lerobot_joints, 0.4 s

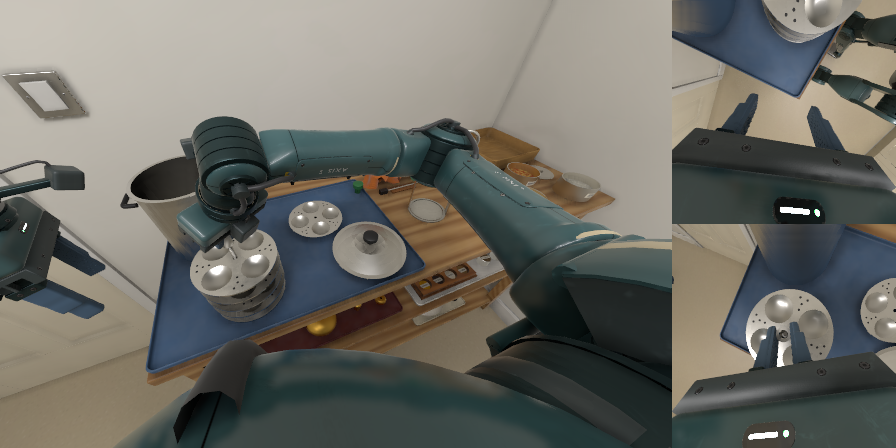R joints 86 17 -78 115 -116 86 58, 421 55 187, 41 30 -86, 60 -80 0, 18. L joints 87 62 -70 120 -79 99 -16, 381 230 197, 1 -13 -99, -97 -25 2, 70. Torso joints 408. Base. Camera 105 -30 479, 66 -26 -70, -37 -93 0
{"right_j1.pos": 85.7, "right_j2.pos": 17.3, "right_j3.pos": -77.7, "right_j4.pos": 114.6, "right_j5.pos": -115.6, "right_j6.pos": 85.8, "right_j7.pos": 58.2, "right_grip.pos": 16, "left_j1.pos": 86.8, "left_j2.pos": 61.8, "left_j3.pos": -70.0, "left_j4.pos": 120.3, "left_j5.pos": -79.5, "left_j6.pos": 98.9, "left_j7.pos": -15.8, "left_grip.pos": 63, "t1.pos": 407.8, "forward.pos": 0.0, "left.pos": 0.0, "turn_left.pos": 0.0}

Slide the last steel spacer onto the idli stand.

{"right_j1.pos": 82.6, "right_j2.pos": 17.9, "right_j3.pos": -80.6, "right_j4.pos": 115.0, "right_j5.pos": -119.9, "right_j6.pos": 83.5, "right_j7.pos": 58.7, "right_grip.pos": 0, "left_j1.pos": 86.8, "left_j2.pos": 61.8, "left_j3.pos": -70.0, "left_j4.pos": 120.3, "left_j5.pos": -79.5, "left_j6.pos": 98.9, "left_j7.pos": -15.8, "left_grip.pos": 63, "t1.pos": 407.8, "forward.pos": -0.1, "left.pos": 0.0, "turn_left.pos": 0.0}
